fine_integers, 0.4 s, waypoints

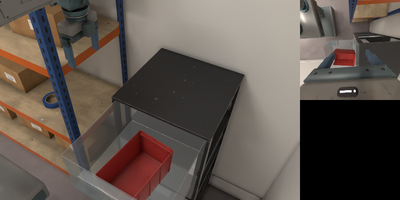R 178 494 429, -1 0 -100, -3 100 0, 99. Camera 682 24 876, -36 62 -69, 86 51 1
17756,49425,42871,511,-31311,28,9932

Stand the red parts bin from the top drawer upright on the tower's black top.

22654,48050,35598,7218,-29191,762,8232
